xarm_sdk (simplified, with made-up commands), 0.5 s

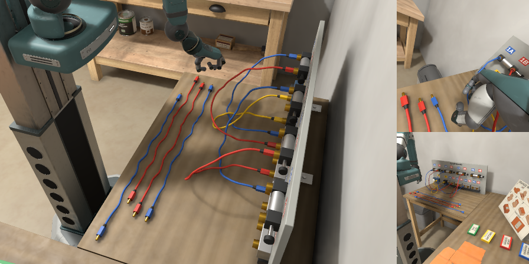R 418 284 125, -3 12 -99, 89 45 2, 13, tips 18 27 106, 17 67 108, 6 43 74. Base. Camera 694 -741 874, -21 67 -71, 95 30 0
arm.set_servo_cartesian([417.7, 284.4, 125.2, 178.7, -6.9, 117.2])
arm.set_gripper_position(112)
arm.move_thumb(17.5, 27.4, 106.5)
arm.move_index(17.3, 66.6, 107.6)
arm.move_middle(6.1, 43.4, 74.1)
base.move(0.0, 0.0, 0.0)

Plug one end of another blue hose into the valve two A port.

arm.set_servo_cartesian([400.4, 294.6, 90.4, 178.3, -22.2, 101.8])
arm.set_gripper_position(113)
arm.move_thumb(17.5, 27.5, 106.5)
arm.move_index(16.8, 67.1, 107.7)
arm.move_middle(5.8, 43.7, 74.4)
base.move(0.1, 0.0, 0.0)
